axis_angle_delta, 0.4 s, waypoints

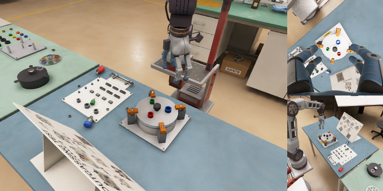R 704 203 263, -4 1 -100, 55 84 -2, 84, tips 18 -52 146, 18 47 146, -18 47 146, -18 -47 146. Base. Camera 1277 475 665, -62 -45 -64, -60 80 2

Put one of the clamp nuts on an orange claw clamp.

position: 6.4 -8.3 -4.1; rotation: -0.03 -0.07 1.00 8.7; gripper: 5.4; thumb: 0.0 1.3 -0.7; index: 0.0 -1.9 -1.6; middle: 0.0 -1.9 -1.6; ring: 0.0 1.9 -1.6
base: 0.0 0.0 0.0
